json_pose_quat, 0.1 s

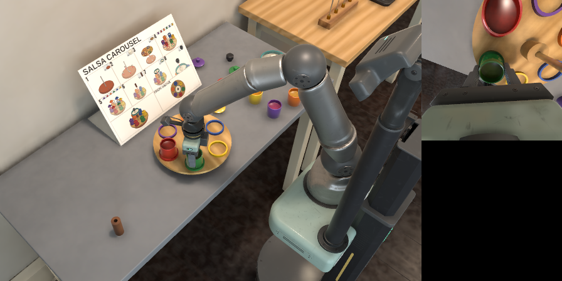R 417 228 86, 0 0 -100, 52 -85 0, 53. Base. Camera -180 816 1203, 42 -47 -78, -74 -67 0
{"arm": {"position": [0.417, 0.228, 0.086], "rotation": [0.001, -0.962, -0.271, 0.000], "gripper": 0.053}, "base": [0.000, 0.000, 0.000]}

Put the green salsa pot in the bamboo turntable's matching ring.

{"arm": {"position": [0.417, 0.228, 0.085], "gripper": 0.068}}
